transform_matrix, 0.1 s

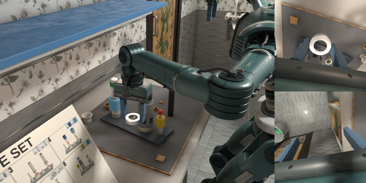R 309 -298 1191, 0 0 -100, 0 100 0, 110. L 385 423 991, 1 0 -100, 100 4 1, 52. Base. Camera 67 1016 1427, 40 -79 -46, -89 -45 -1
right matrix: -1.000 0.000 0.000 0.309 0.000 1.000 0.000 -0.298 0.000 0.000 -1.000 1.191; gripper: 0.110
left matrix: -0.043 0.999 0.005 0.385 0.999 0.043 0.000 0.423 0.000 0.005 -1.000 0.991; gripper: 0.052
base: 0.000 0.000 0.000

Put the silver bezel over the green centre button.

left matrix: -0.138 0.990 -0.003 0.387 0.990 0.138 -0.003 0.409 -0.003 -0.003 -1.000 1.029; gripper: 0.047
